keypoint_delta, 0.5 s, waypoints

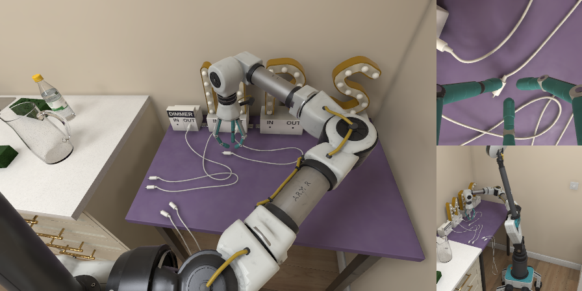R -28 627 597, -1 100 1, -17 1 -98, 22, tips 0 -17 200, 15 9 199, -15 8 200. Base. Camera 696, -9 72 69, 99 13 0

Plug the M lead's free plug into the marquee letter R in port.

R492502481480501500525500495t500500500i500499501m500500500 B500500500
